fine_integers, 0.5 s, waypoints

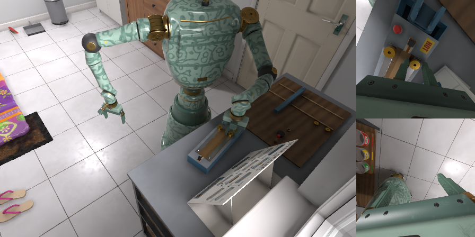R 103 -523 682, 0 0 -100, -56 -83 0, 110. L 509 41 876, 0 0 -100, 61 79 0, 35. Base. Camera 1174 -428 1798, -65 19 -73, 24 97 3
10263,-52312,68206,30034,-9202,43,11000,50870,4089,87623,-10197,-29690,-15,3484,0,0,0

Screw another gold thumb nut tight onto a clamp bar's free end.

10246,-52309,68220,30034,-9201,49,11000,50781,4627,89104,-10115,-29765,28,3484,-18,5,9
